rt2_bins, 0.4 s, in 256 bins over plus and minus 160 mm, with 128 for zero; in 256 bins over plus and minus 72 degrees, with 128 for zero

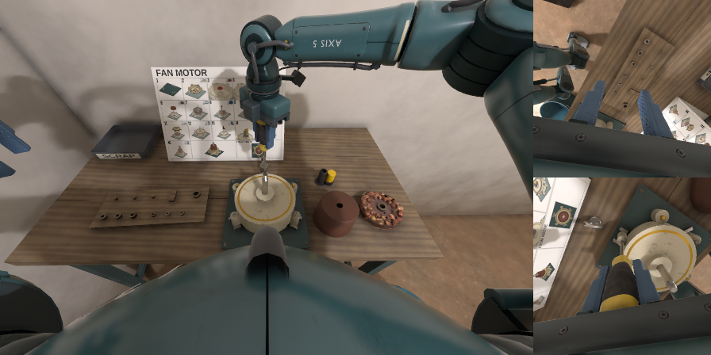R 484 7 190, 0 0 -100, -72 -69 0, 29. L 310 389 296, 0 0 -100, 94 34 0, 44. Base. Head 0 50. Camera 106 0 492, 64 0 -77, 0 -100 0

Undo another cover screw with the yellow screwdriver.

0 128 128 128 128 128 212 254 128 128 128 128 128 128 152 128 128 128 128 128
